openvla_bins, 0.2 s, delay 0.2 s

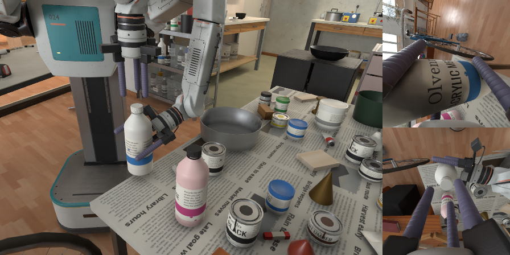R -150 -99 651, -5 88 48, -1 -48 88, 50. L -188 61 737, -76 56 -32, -8 41 91, 107. Camera 1157, 5 -88 -48

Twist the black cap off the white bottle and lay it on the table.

127 138 133 128 131 130 110 128 128 128 128 128 128 215
